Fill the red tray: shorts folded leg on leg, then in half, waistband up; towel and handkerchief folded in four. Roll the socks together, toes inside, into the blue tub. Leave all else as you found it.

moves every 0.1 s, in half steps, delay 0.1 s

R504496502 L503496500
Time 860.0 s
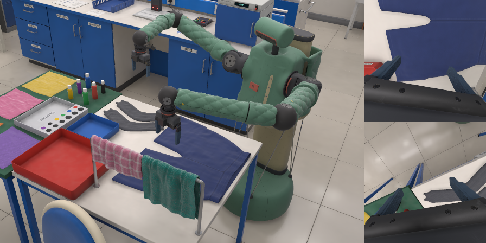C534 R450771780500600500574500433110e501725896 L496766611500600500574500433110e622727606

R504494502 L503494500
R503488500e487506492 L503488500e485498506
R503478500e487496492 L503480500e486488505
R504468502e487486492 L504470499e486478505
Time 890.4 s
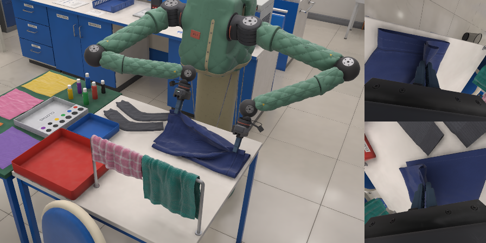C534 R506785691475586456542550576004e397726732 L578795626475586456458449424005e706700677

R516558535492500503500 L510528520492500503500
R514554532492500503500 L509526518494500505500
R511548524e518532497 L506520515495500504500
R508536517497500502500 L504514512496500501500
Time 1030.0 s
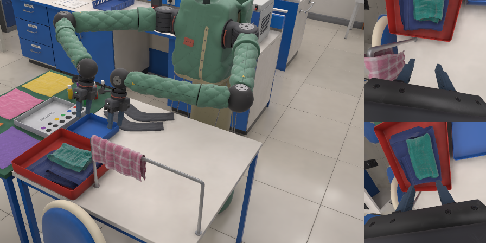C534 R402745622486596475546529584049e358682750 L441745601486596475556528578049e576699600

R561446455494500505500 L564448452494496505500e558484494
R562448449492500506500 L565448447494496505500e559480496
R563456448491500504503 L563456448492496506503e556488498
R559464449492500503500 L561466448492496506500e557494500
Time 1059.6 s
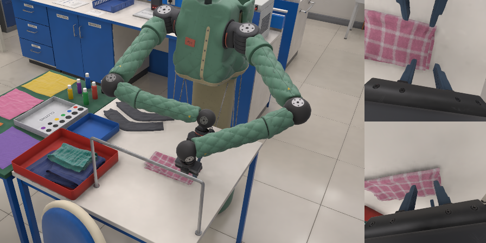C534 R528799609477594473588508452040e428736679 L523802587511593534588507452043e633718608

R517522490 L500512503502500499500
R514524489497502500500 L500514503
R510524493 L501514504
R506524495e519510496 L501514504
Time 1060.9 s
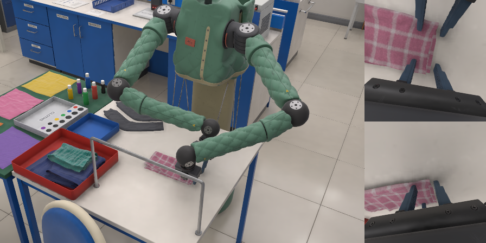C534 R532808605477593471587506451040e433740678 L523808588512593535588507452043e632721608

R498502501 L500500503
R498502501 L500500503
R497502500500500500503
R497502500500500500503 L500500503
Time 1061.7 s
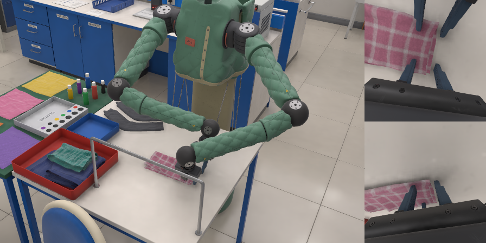C534 R532809605477593471587507452037e433741678 L523809588512593534588506452041e632721608

L495500506
R492502503500500500496 L492500509501500502493
R491500504
R489500506500500503492 L493500508501500502494
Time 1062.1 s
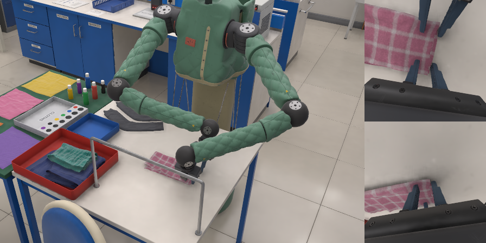C534 R531809605478593471587505451029e432741679 L523809588512593534588506453028e631721608

R491502504 L493498508
R492502506501502502496 L495498506500500500495
R492502506 L496500505
R492502506501500502494 L496500505498500501495
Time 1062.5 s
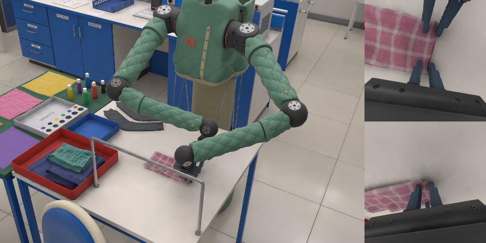C534 R530809606477593471587506451013e431741680 L521809589512593534588506452013e630721608

L496500505
R495502504500500500497 L496502505500500500496
R495502504 L496502505
R494502505500500500497 L496502505500500500497
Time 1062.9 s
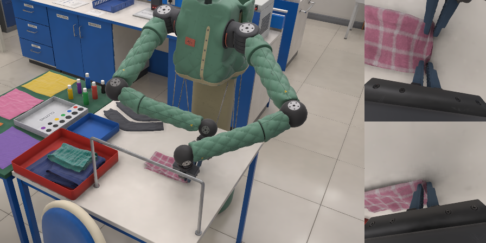C534 R529809606477593471587506451006e430741680 L520809590512593534588507452003e630722608

L496500505
R496502505 L496502505
R496502505 L496502505
R494502505 L496500505
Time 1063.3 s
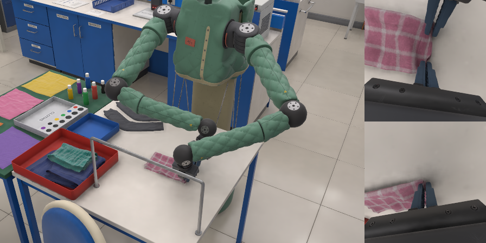C534 R528809607477593471587506451006e430741680 L520809590512593534588507452003e629722608

hold
R498502504 L498502504
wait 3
R498496504 L498496504
R498488504 L498488504
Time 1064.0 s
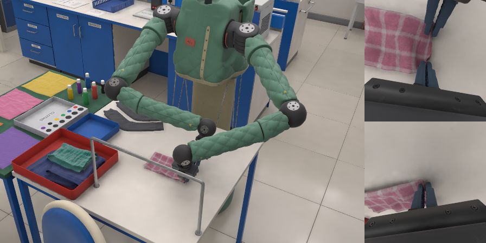C534 R528809607477593471587506451006e429741680 L520809590512593534588507452003e629722607

R496478505 L496478505499500498500
R493468508498500497500 L492470506498500497500
R487464510495498494500 L486464511496500495500
R480464513496498491500 L481462514496502491500
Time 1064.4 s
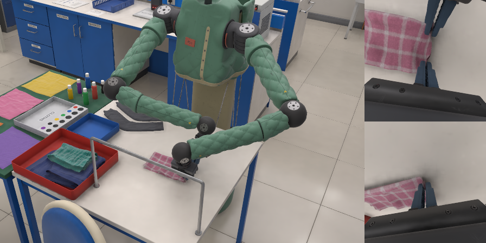C534 R526804608479593470587505451005e425739682 L518805591513593534588505452002e628720607

R476466515496498491500 L475462516494502489500
R472468516496498491500e460492520 L472466516494502489500
R473470517494498489500e457492522 L472468516494502489500
R472474519494498489500 L470472517494502489500
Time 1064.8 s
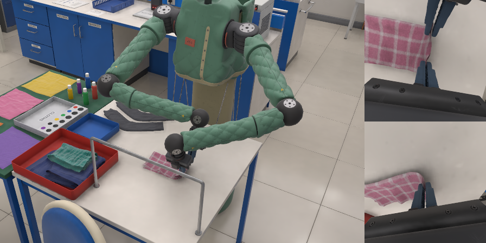C534 R521798610486593467588497453005e416738687 L513797594520593530587496451002e621717604

R469476518494498489500 L469472518494502489500e449492488
R467476519494498489500 L465474521494502489500e443488487
R465476521494498489500 L462476523494502489500
R464482522494498489500 L462480523494502489500
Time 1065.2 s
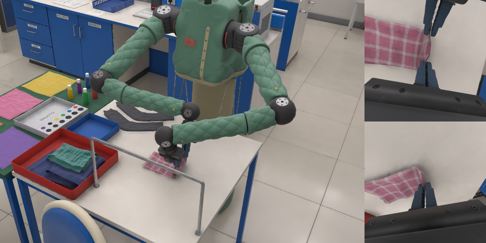C534 R515793614494593463588488454005e406737694 L506792597528593525586488450002e612714602

R464488522494498489500 L464486522494502489500
R465492521494498489500 L464492522494502489500
R465498521493498488500e457508547 L464498522494502489500
R465504521492498489500 L464504522493502488500
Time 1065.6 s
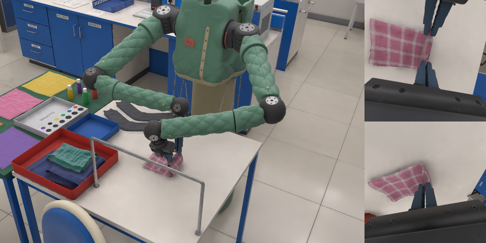C534 R507791618502591459587479456005e396739704 L498790602536591521584479450002e601714601

R467510522493496490500 L462510523493504488500
R465514521494496489500 L462514523493504488500e428506501
R467514519493498488500 L465516521493502490500e427490499
R467518519493498488500 L465516521493502490500e423482500
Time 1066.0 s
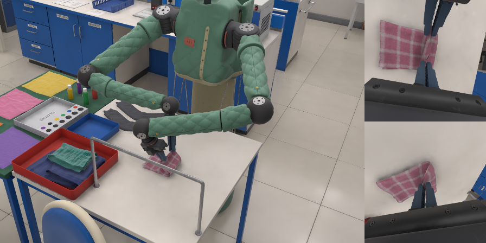C534 R499794623511588454586468460005e387742716 L490794606545588515580468449002e587713600

R470518520494498489500 L469520518494502489500e428492504
R473520517496498491500 L472522516494502489500
R476526515494498492500 L475526516496502491500
R478528514494498492500 L476528515495502494500e434506509
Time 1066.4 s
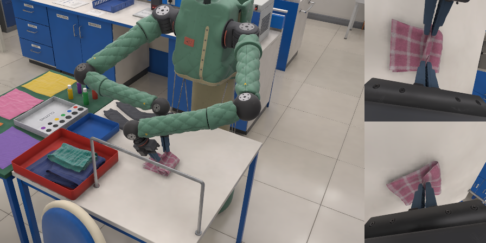C534 R493798626517585451584461462005e381745727 L484798610552585512577460449002e575712601

R481528512494498492500 L482528513495502494500e436490508
R484522509495498494500 L484524509495502494500e444494509
R492518509498500494500 L490518507
R496512505 L495512506498500497500
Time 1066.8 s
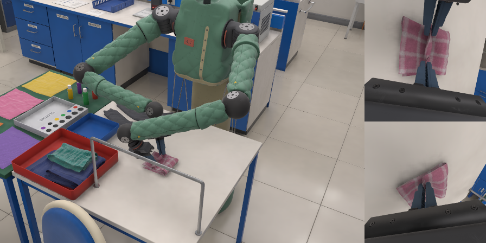C534 R489805628523582448582455465005e379749734 L479805612556582508574455450003e566710603

R500506503499500498500 L501506502499500498500
hold
hold
hold
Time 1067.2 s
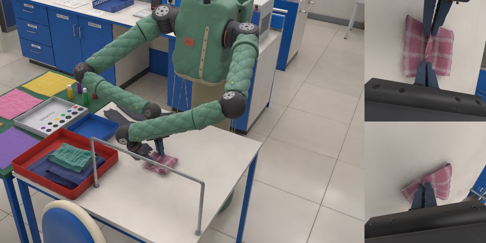C534 R489806628524582448582454465005e378749736 L479806612557582508573454450003e565711603

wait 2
R504498499 L504498502
hold
L503498500
hold
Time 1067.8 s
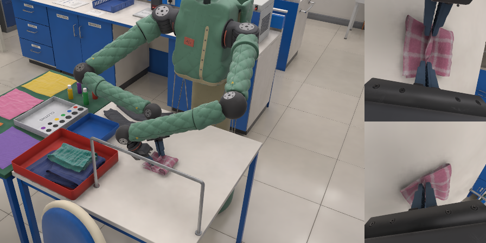C534 R489806628524582448582454465005e379749735 L480806612557582508573454450003e565711603

hold
R502498503501500502500 L501498502501500502500
R502498503504500505500 L501498502501498504500
R501498502504500509500 L501498502503498508500
R501500502506502511500 L501498502506498511500
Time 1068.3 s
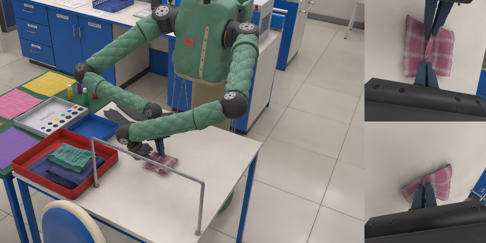C534 R489806628520584450583458464005e379749734 L479806612554584510575458450003e567711603

R500500503507504512500e510488470 L501500502507498512500
R500500503508504514500 L500500503506498515500
R498500504509502516500 L496500505508496517500
R495500506509502516504 L496498505508496514506
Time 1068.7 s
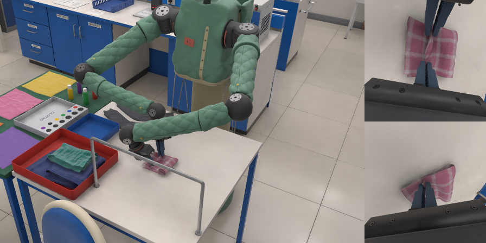C534 R488807629511588454586468460005e381746728 L479807612545588515580468449003e573713602

R495498506508502514500 L494498505508498514500
R493498508508504514518 L494498505508498517520
R489498508509504516500 L492500506506496515500
R487496510508504517514 L489498508508496514515e507514502
